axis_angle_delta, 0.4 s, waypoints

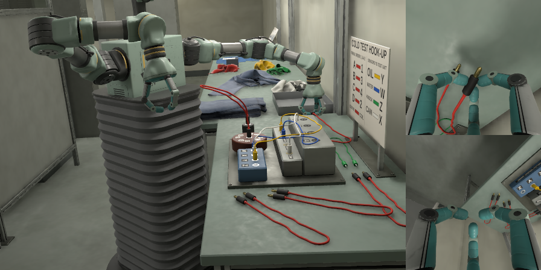R 476 -286 277, 25 -5 -97, 63 77 13, 22, tips 0 -19 133, 17 10 133, -17 9 133. L 420 602 40, 0 0 -100, -26 97 0, 16, tips 0 16 130, 16 -9 131, -13 -6 130. Base. Camera 1383 -1049 561, -68 67 -29, 72 69 -8

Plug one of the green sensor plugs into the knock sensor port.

right position: 0.0 0.0 0.0; gripper: 2.3; thumb: 0.0 0.1 0.0; index: 0.0 0.0 0.0; middle: 0.1 0.0 0.0
left position: -1.2 4.1 -3.9; rotation: 0.02 0.00 -1.00 7.3; gripper: 0.0; thumb: 0.0 -0.2 -0.1; index: -0.8 0.7 -0.6; middle: 0.5 0.0 -0.2
base: 0.0 0.0 0.0
